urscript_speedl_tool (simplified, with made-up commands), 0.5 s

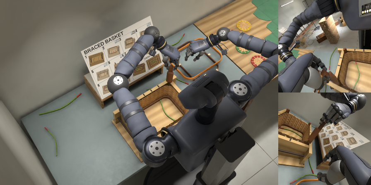R 283 1448 1088, -30 95 -6, -93 -31 -18, 23, tips 16 20 125, 15 72 126, 7 43 74, -10 40 66, -21 39 60. L 160 1363 970, 0 99 -15, -98 3 18, 6, tips 15 -33 124, 16 -63 125, 7 -45 63, -10 -43 56, -21 -39 53. Base. Camera 2410, 0 86 52, 100 0 0

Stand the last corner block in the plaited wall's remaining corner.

right: speedl(in_tool([0.000, 0.000, 0.000, 0.00, 0.00, 0.00]), a=5)
right: rq_move(194)
right: set_thumb([0.000, 0.000, 0.000])
right: set_index([0.000, 0.000, 0.000])
right: set_middle([0.000, 0.000, 0.000])
right: set_ring([0.000, 0.000, 0.000])
right: set_little([0.000, 0.000, 0.000])
left: speedl(in_tool([0.005, 0.001, 0.021, 0.01, 0.01, 0.00]), a=5)
left: rq_move(255)
left: set_thumb([0.000, 0.000, 0.000])
left: set_index([0.000, 0.000, 0.000])
left: set_middle([0.000, 0.000, 0.000])
left: set_ring([0.000, 0.000, 0.000])
left: set_little([0.000, 0.000, 0.000])
set_base([0.000, 0.000, 0.000])
